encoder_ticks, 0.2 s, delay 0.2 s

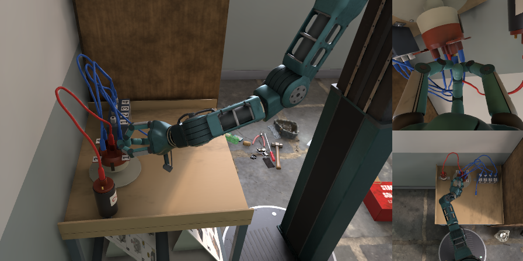R joints -11 17 66 -50 -70 23, 636 -59 137, 88 -40 -23, 44 55 71, 10, tips 0 -18 150, 8 4 147, 12 -7 130. Torso joints 838. Base. Camera 659 632 705, -26 -74 -62, -96 29 5
1926,2245,2796,1475,1251,2310,10,0,-18,150,8,4,147,12,-7,130,838,0,0,2048

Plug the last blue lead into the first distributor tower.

1928,2249,2770,1474,1259,2321,0,0,5,137,-8,-5,134,12,-7,130,838,0,0,2048
